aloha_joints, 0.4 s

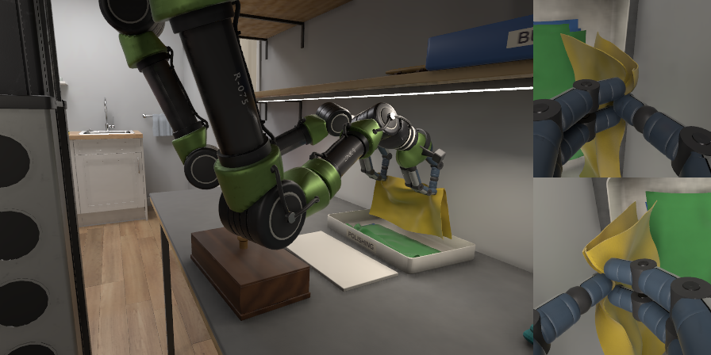R joints -18 14 103 -27 -50 -155, 684 -95 965, 51 -3 -86, -86 6 -51, 0, tips 0 -16 143, 12 -4 143, -12 -4 145. L joints -17 17 99 -17 -47 -164, 706 72 972, 51 -3 -86, 86 -6 51, 0, tips 0 3 144, 12 -6 146, -12 -8 145. Torso joints 617. Base. Camera -7 -608 1147, 44 87 -20, 89 -45 1
[-0.299, 0.295, 1.733, -0.305, -0.821, -2.858, 0.00, 0.000, 0.003, 0.144, 0.012, -0.006, 0.146, -0.012, -0.008, 0.145, -0.311, 0.236, 1.794, -0.471, -0.872, -2.698, 0.00, 0.000, -0.016, 0.143, 0.012, -0.004, 0.143, -0.012, -0.004, 0.145, 0.617, 0.000, 0.000, 0.000]

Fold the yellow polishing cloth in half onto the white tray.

[-0.277, 0.408, 1.532, -0.299, -0.740, -2.851, 0.00, 0.000, -0.019, 0.131, 0.012, 0.013, 0.137, -0.012, 0.009, 0.137, -0.275, 0.341, 1.611, -0.456, -0.797, -2.694, 0.00, 0.000, 0.001, 0.135, 0.012, -0.015, 0.137, -0.012, -0.018, 0.136, 0.617, 0.000, 0.000, 0.000]
